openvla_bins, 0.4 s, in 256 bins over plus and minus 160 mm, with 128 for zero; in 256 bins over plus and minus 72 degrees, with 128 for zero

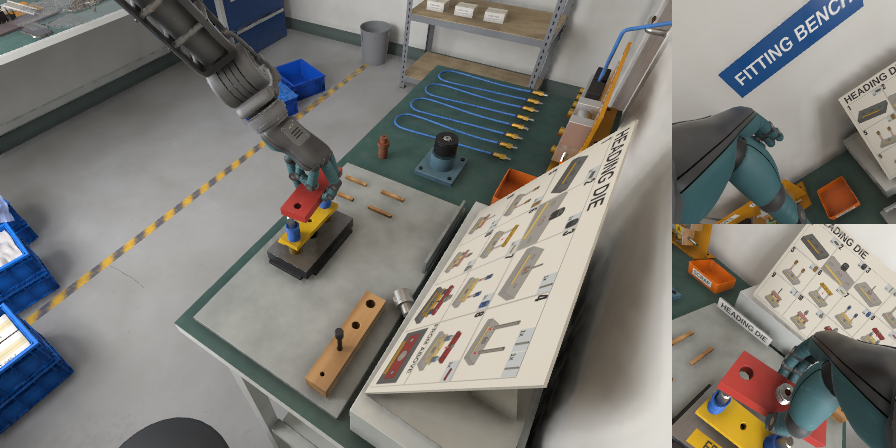R -42 -67 711, 3 68 74, 89 32 -33, 44, tips 15 17 124, 24 76 125, 7 76 125, -11 43 55. L 325 -402 573, 3 67 74, -83 -39 39, 96, tips 15 12 123, 21 -106 124, 4 -106 125, -13 -107 122. Camera 658, -3 -67 -74

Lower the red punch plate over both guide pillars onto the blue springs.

125 136 134 128 134 135 77 128 128 128 128 128 128 128 128 128 128 128 128 128 128 128 128 128 128 255 128 128 128 128 128 128 128 128 128 128 128 128
